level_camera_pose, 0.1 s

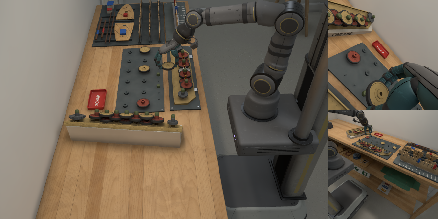R -13 733 1043, 1 100 0, -100 1 -2, 45, tips 13 10 104, 20 67 105, 5 68 105. Base. Camera 1673, -2 68 73, 100 4 0
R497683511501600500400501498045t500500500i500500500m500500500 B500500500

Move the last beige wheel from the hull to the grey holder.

R484691508500600500400500498030t501513499i499494499m500494498
